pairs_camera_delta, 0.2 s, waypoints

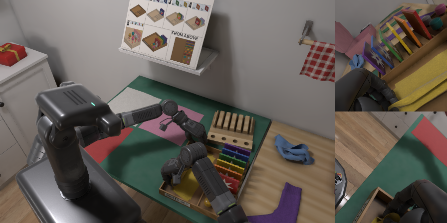R 24 287 1045, 17 78 60, -87 -17 47, 0, tips 16 44 122, 21 57 125, 4 55 124, -13 52 122, -28 54 109. L 133 156 1181, 23 78 58, -85 -13 51, 0, tips 16 -43 122, 21 -58 125, 3 -58 125, -13 -56 122, -28 -55 109. Base. Camera 956, -3 -74 -67

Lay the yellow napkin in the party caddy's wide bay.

R: position x=-3 y=-4 z=-1 rotation rx=-1.9 ry=+2.1 rz=-2.2 thumb thumb_x=+2 thumb_y=+13 thumb_z=-6 index index_x=-1 index_y=-10 index_z=-4 middle middle_x=+0 middle_y=-2 middle_z=-1 ring ring_x=+0 ring_y=+1 ring_z=+0 little little_x=+0 little_y=+0 little_z=+0 | L: position x=-6 y=-2 z=+1 rotation rx=-2.4 ry=+2.3 rz=-2.4 thumb thumb_x=+2 thumb_y=-13 thumb_z=-6 index index_x=-1 index_y=+10 index_z=-4 middle middle_x=+0 middle_y=+5 middle_z=-2 ring ring_x=+0 ring_y=+3 ring_z=-1 little little_x=+0 little_y=+0 little_z=+0 | base forward=+0 left=+0 turn_left=+0.0
